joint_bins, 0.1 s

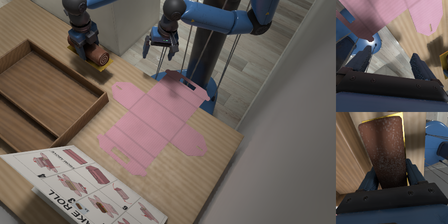R joints -11 14 90 0 -104 -91, 514 -132 966, 0 0 -100, -98 -20 0, 61. L joints -34 -17 126 0 -96 -90, 319 57 977, 17 -11 -98, 81 -55 21, 94. Torso joints 825. Base. Camera 764 534 1722, -36 -30 -88, -75 66 8

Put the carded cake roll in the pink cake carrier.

127 126 132 128 126 143 163 128 128 128 128 128 128 255 128 128 128 128
